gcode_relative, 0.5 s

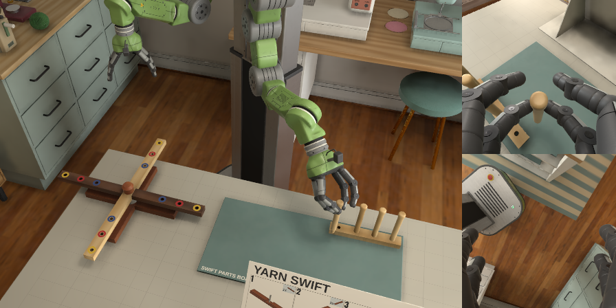R 335 -188 1065, 5 4 -100, 84 -54 2, 126, tips 18 -74 147, 18 74 147, -18 74 147, -18 -74 147. L 253 638 1034, 19 76 -62, 97 -24 0, 29, tips 18 22 147, 18 -22 147, -18 -13 148, -18 13 148. Base. Camera 968 1012 1991, -47 -52 -71, -74 68 -1

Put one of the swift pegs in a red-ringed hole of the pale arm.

T2 G91 G1 X134.2 Y-14.9 Z25.9 A0.2 B0.3 C-13.7 S28.5
